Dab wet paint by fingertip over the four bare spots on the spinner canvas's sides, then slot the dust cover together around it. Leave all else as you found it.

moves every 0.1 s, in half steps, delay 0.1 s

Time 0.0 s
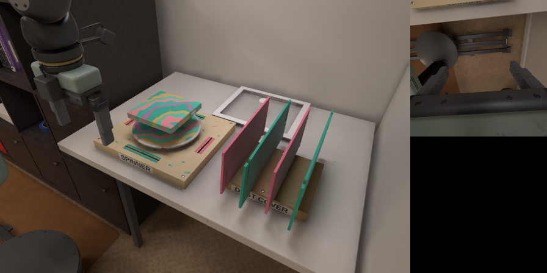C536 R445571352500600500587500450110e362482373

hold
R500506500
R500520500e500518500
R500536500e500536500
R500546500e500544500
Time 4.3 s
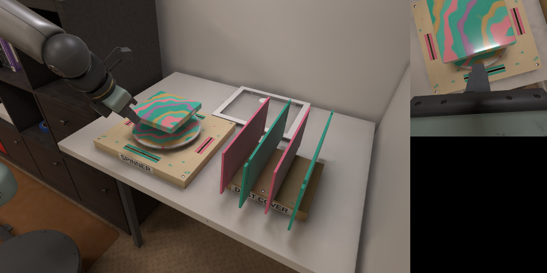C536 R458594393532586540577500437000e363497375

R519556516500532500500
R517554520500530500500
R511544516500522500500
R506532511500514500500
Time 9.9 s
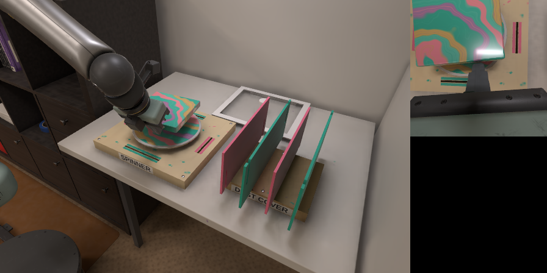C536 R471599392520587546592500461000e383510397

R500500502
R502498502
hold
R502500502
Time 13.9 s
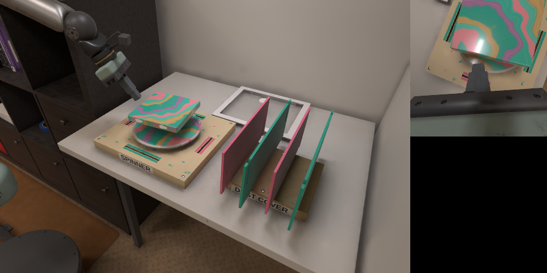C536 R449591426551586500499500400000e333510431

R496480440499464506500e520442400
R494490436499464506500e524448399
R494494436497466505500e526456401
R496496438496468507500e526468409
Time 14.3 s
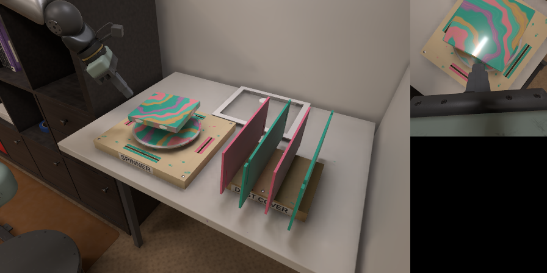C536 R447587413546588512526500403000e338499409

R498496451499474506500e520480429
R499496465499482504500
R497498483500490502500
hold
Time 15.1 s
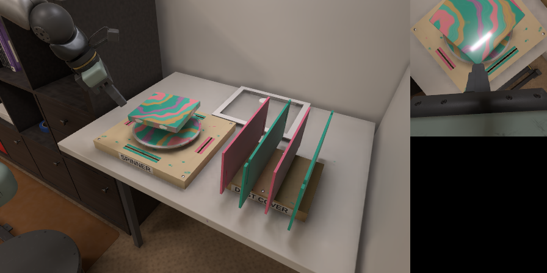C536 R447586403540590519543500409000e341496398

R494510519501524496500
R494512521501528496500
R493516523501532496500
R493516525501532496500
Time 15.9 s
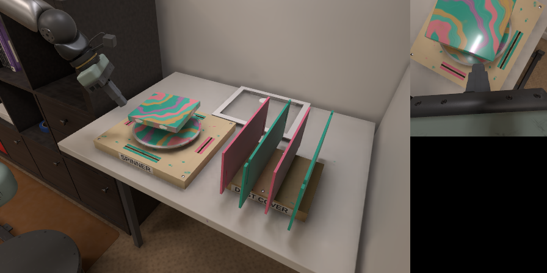C536 R444592413549587500500500400000e332508427

R508526522500520498500
R521534518500510498500
R526526505
R525512499
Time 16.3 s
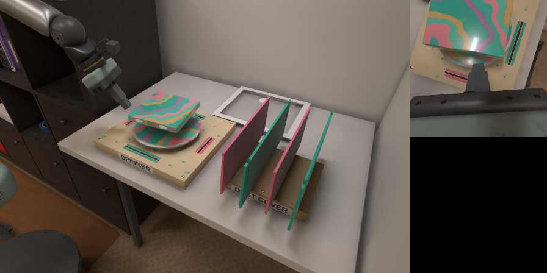C536 R447598417550586493486500401000e335513435

R515504497
R506502499e507504507
Re501504506
R502500500
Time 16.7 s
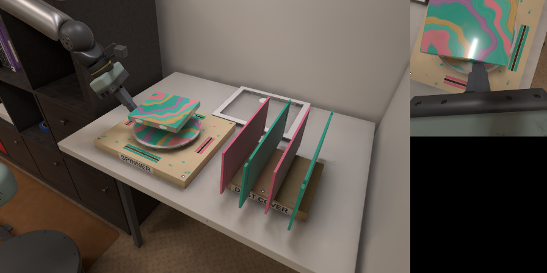C536 R449599416550586494486500401000e338514436

hold
R502500498
hold
R504500499
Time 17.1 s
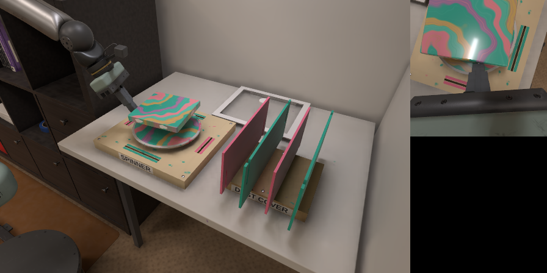C536 R449599416550587494487500401000e338514436

R505500497
R503500495
R501500494
R501500494
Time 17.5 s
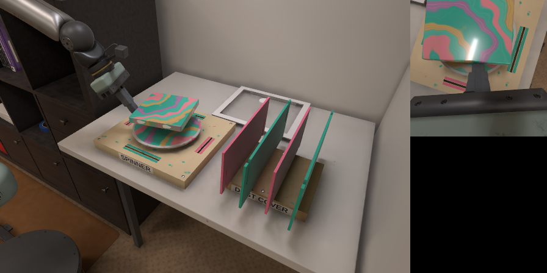C536 R450599415550587494487500401000e339514435

hold
hold
hold
R487492506
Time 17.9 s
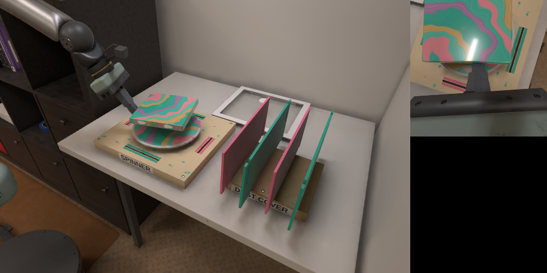C536 R450599415550587494487500401000e339513435

R476478508
R479458504500496502500
R491446494500492502500
R496458487500484502500
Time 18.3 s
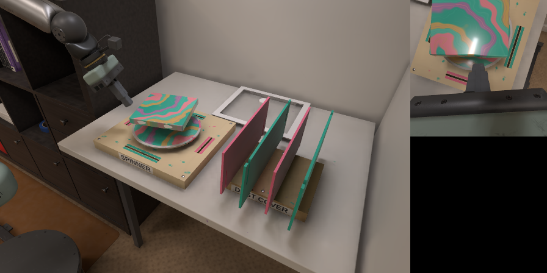C536 R446591415549587495489500401000e333511433

R499478484499472504500
R502490478499468504500
R503494474499466504500
R503496474499466504500
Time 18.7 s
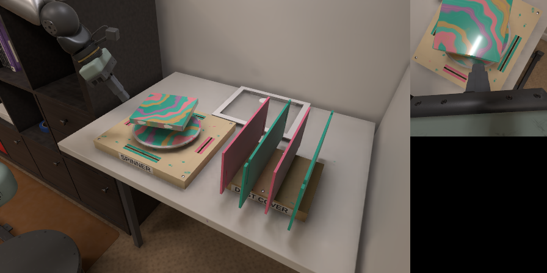C536 R446587411547588506513500401000e335502417

R501496474499468504500e520472429
R501496476499468504500e519478434
R501494476499470504500e519480436
R502496480500478502500
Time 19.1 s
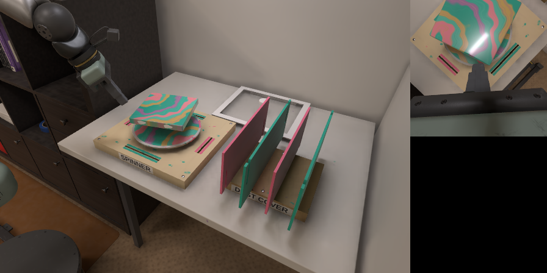C536 R447586405542590516536500407000e340497402

R500498488500484502500
hold
R500498498500498500500
hold
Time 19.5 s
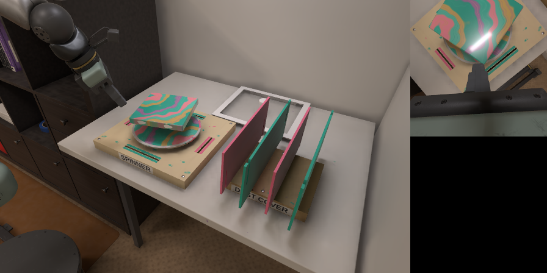C536 R447586403540590519543500410000e341495397

hold
R503504496500492500500
R505506493500484500500
R507508487502476498500
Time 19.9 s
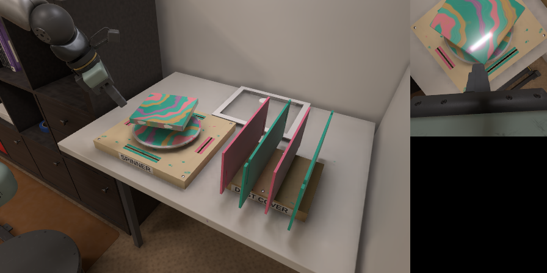C536 R447586402539590521548500412000e343495394

R506510489502470498500
R509510485502466498500
R511510488502466498500
R509510485502466498500
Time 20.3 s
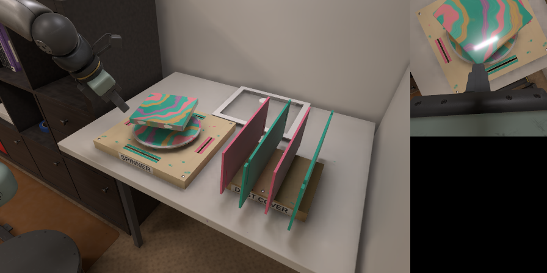C536 R449589400533589532568501427000e350496392

R507510485502466498500
R507510485502466498500
R507510483502466498500
R507512485502466498500
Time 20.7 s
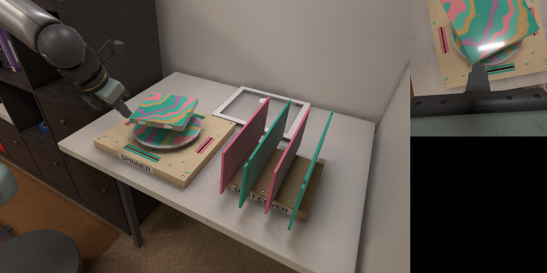C536 R451591396525588541585501447000e359498395

R507512485502466498500
R509510487502466498500
R508514489502468498500
R515524497502476498500e548524516
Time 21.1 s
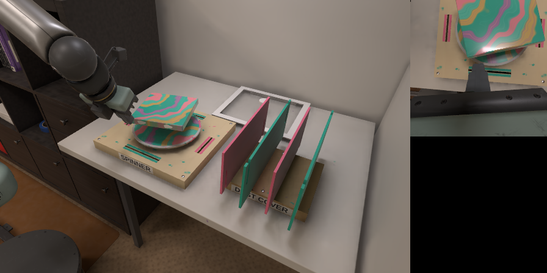C536 R453594393514587547596500470000e369502396

R524532505500486498500
R522526514
R515514519
R505506515
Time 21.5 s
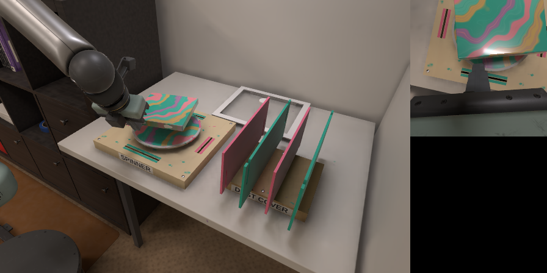C536 R457599396512587548597500477000e376506400

R503502507
R502498502
hold
R500500502
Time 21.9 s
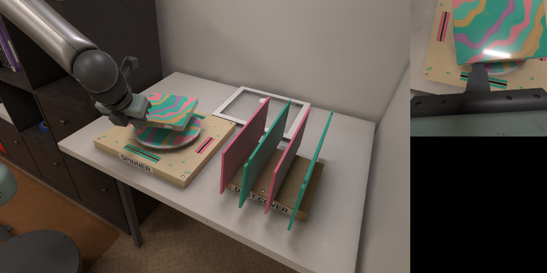C536 R457599397512587548597500476000e376506400

R500500502
R499500504
R499500504500502500500
R497500504500504500500
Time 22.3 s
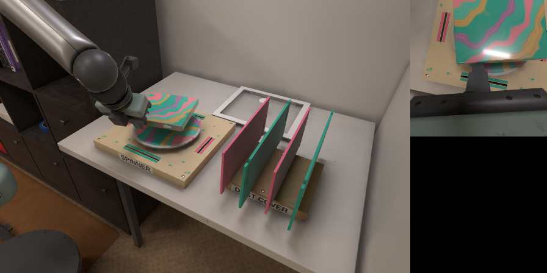C536 R457599398512587548597500476000e376506400

R497500505500506500500
R497500505500506500500
R497500505500506500500
R498500502500504500500
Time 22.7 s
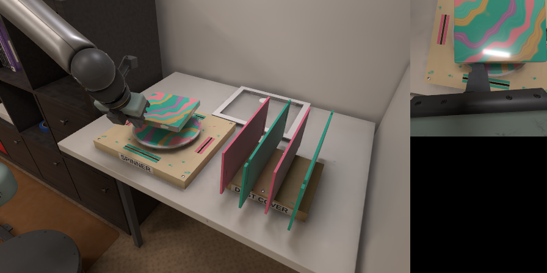C536 R456599398515587548596500471000e374505400

hold
hold
R503500486500502500500
R512500472
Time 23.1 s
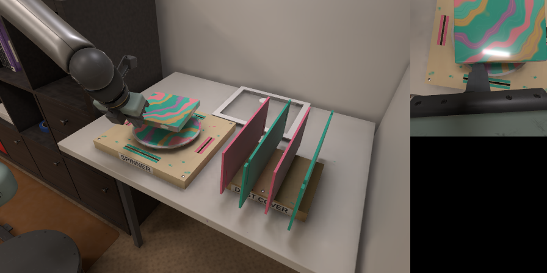C536 R456599398515587547595500470000e374505400

R535500468500504500500
R560502475500504500500
R567502479500504500500e558538507
R563500482500506500500e552536506
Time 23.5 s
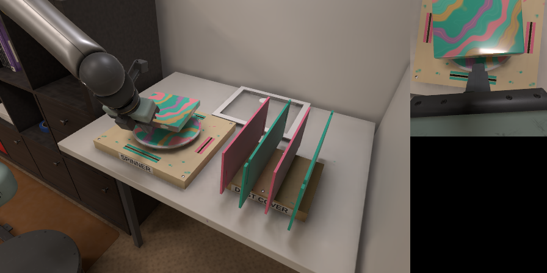C536 R467599392516587547595500468000e384511400

R544500494
R527500507
R512500511
hold
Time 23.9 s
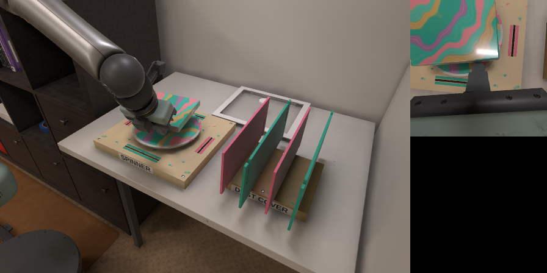C536 R474599392517587547594500466000e389515401

R500498502
R500500502
R501500504
hold
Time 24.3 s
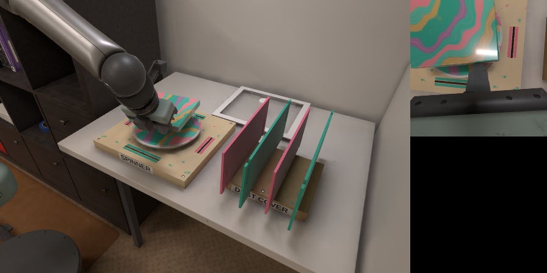C536 R474599392517587547594500466000e388515401

hold
R502500502
R504500503502496500500
R505500503502492500500
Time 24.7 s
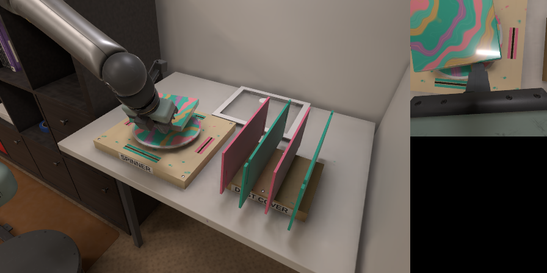C536 R475599393516587547594500467000e389515401

R506500501500492500500
R506500501500494500500
R504502501500496500500
hold
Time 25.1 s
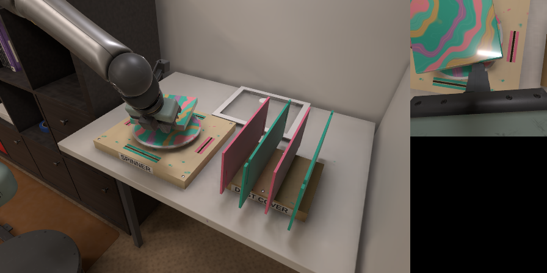C536 R476599393514587548596500472000e391516401

hold
R494500489500504500500
R486502479500508500500
R474506487502518498500
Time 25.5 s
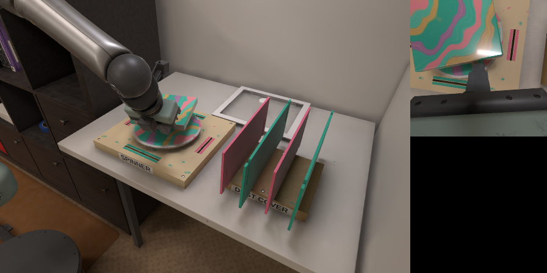C536 R474599391515587548595500469000e390515400

R467514504502528498500
R473526515502532498500
R484536521500530500500e475492524
R494538519500524500500e489502524
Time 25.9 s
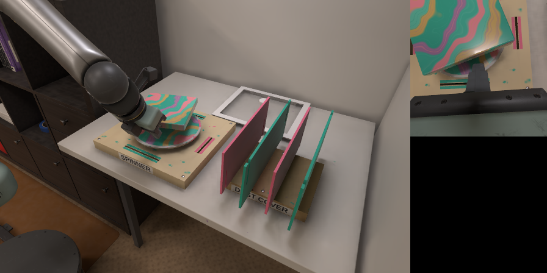C536 R469605393526586544586500449000e382511403

R499532514500516500500
R498524508500512500500
R492516509500510500500
R480506510500516500500
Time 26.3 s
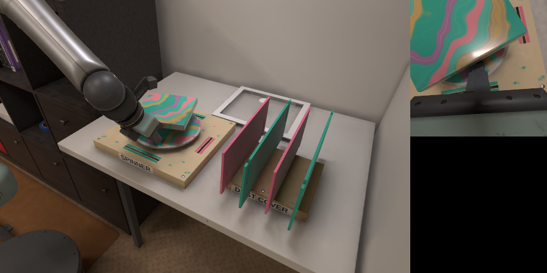C536 R468610396531585541580500440000e381511405

R466504516500524502500
R461504523500532500500
R462504527500534500500
R463504533500534502500
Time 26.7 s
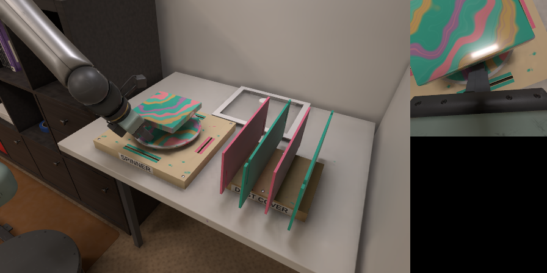C536 R460610399540586533565500424000e370505406

R466504538500536500500e444484515
R471504543500536500500
R477504544500536500500
R485506546500536500500
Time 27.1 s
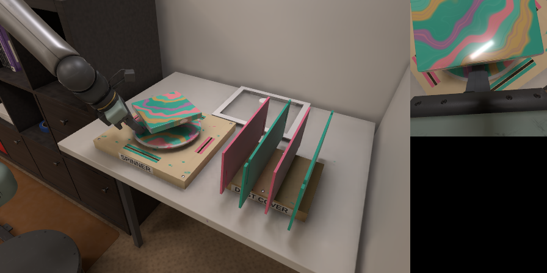C536 R454610408547586521542500409000e358502410

R490506549500536502500
R496506550500536502500
R502506551500534500500
R507504546500532500500
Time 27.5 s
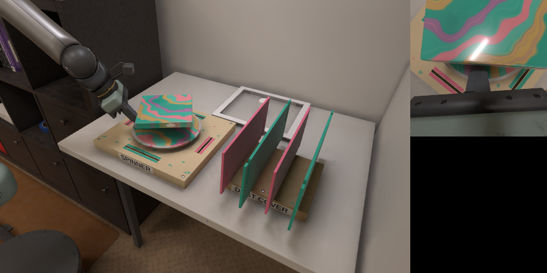C536 R452610418551586508516500401000e349507424

R509504538500526500500
R505496525500516500500
R495484515500508500500
R484462511500502500500e461504513
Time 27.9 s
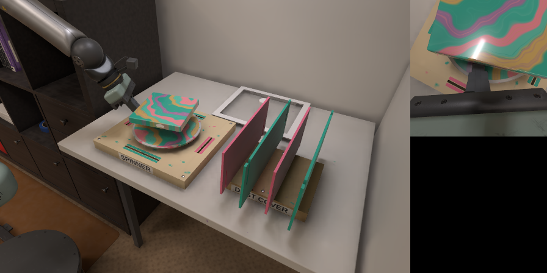C536 R453608424552586501502500400000e344515436

R476444509500496500500e449492498
R476426499500486500500e453474470
R481414484500478500500
R487430461499472504500
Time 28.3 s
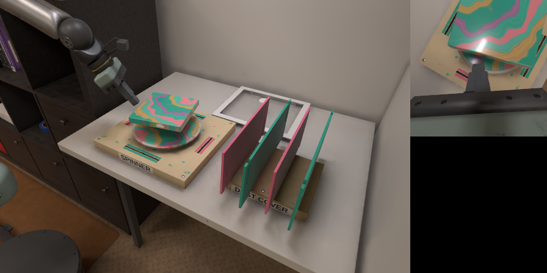C536 R448593423551586506511500401000e334510430

R493458442498468508500
R500480429498468510500
R498490428496468507500
R499494441497474505500
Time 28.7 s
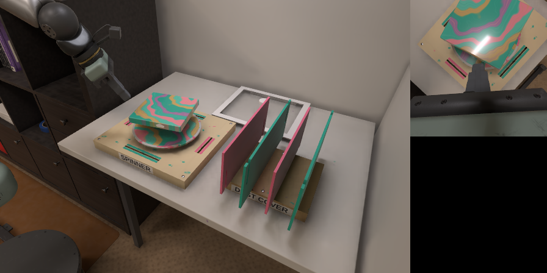C536 R447587409544589516535500406000e339499410

R499496455499482506500
R500498478499490504500
hold
R500500502
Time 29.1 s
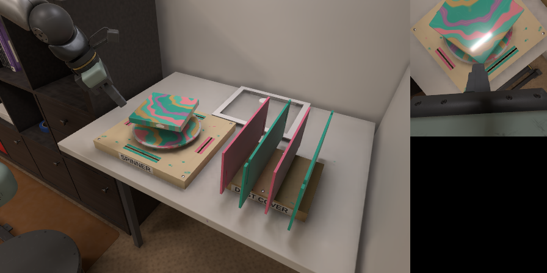C536 R447586403540590519543500410000e341497403

hold
R500500498
R505504495500492500500
R512506492500484500500e523496478
R517508487502476498500e532496474
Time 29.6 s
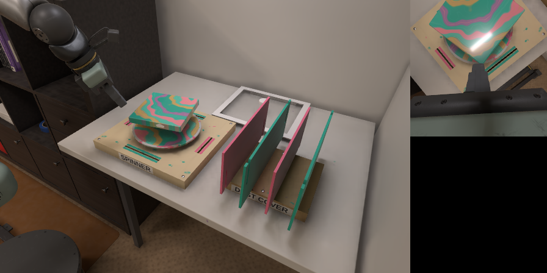C536 R448586402539590521547500412000e344496400

R520510483503470496500
R524510480503468496500
R524510482502466498500
R522512482502466498500
